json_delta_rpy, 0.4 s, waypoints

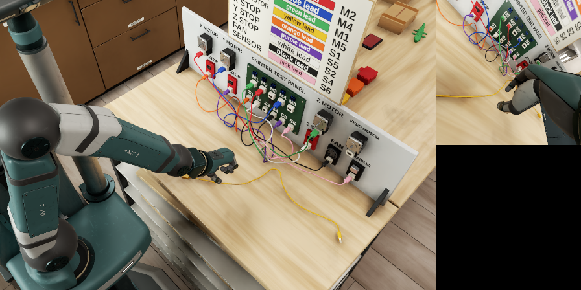R 138 455 92, 11 14 -98, 8 99 15, 17, tips 15 25 125, 15 70 126, 7 44 74. Base. Camera 574 21 1009, -45 42 -78, 69 72 -1

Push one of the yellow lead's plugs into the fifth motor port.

{"arm": {"position": {"x": -100.5, "y": -39.1, "z": -28.2}, "rotation": {"roll": -7.6, "pitch": -10.2, "yaw": 27.7}, "thumb": {"thumb_x": -0.1, "thumb_y": -0.4, "thumb_z": -0.5}, "index": {"index_x": -0.2, "index_y": -0.3, "index_z": 0.0}, "middle": {"middle_x": 0.0, "middle_y": -0.5, "middle_z": -0.4}}, "base": {"forward": 0.2, "left": 0.0, "turn_left": 0.0}}
